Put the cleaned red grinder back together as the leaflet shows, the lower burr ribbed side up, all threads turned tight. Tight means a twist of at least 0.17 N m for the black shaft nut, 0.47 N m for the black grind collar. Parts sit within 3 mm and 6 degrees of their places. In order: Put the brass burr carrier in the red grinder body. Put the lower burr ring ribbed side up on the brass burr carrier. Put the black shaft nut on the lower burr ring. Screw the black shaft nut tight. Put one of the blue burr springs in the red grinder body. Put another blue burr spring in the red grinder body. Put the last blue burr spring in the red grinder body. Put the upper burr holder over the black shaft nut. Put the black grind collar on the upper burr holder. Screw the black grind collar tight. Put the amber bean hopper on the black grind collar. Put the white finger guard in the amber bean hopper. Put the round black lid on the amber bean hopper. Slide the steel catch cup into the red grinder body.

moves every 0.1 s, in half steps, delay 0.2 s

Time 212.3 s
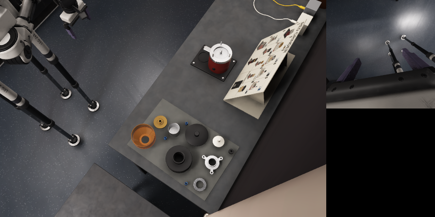C567 R384759459500600500454500411110e326743513

hold
B503501501
B510504503
B521507505
B532511508
B542515510
B549518513
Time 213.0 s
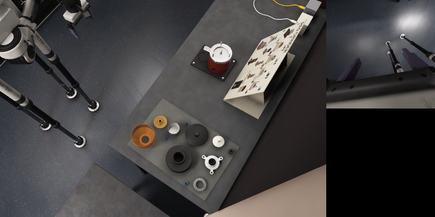C567 R394759460500600500455500411110e333743513

B556520514
B561522516
B565524516
B566525517
B565524517
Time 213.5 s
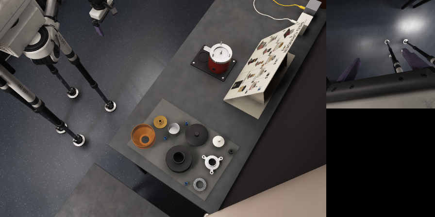C567 R423759462500600500460500409110e361743513

B563523516
B559521515
B554519514
B546517512
B538514510
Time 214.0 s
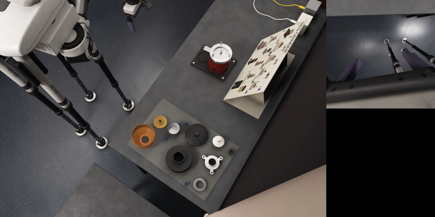C567 R458759468500600500465500406110e391743514

B528510507
B518506505
hold
hold
hold
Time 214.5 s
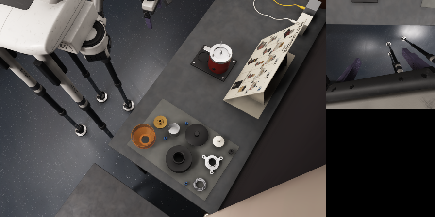C567 R469760470500600500467500406110e404743515

R498508479498504500500 B501500500
R502518453498508500500e506484499
R501528427496512497500e505462495
R497534407496516497460e504436491
R495540397495518497460e509424486
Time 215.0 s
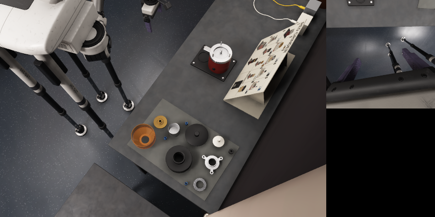C567 R469763459501600499461499408110e405739514

R500544394495520497460e538440485
R514542395493520494500e572470489
R526540395493520494500e606498490
R532540394493518494460e623504481
R532540394495518495460e625496469
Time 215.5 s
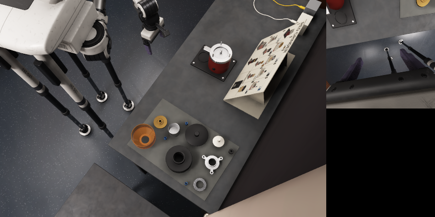C567 R472773435504600495447498415085e419727511

R528538394495516495466e619486458
R521536392495516495500e617486447
R511536390495518495500e613486438
R501536388495518495500e609486429
R493538388495518493500e605490420
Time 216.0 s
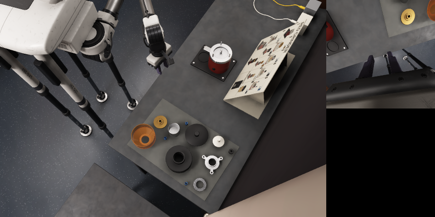C567 R478783407506599491435497424036e450724499

R486538391495518493500e598492414
R477540393495518493500e591494407
R471540396495518495500e583494399
R463542402495518493500
R465542413495518493500
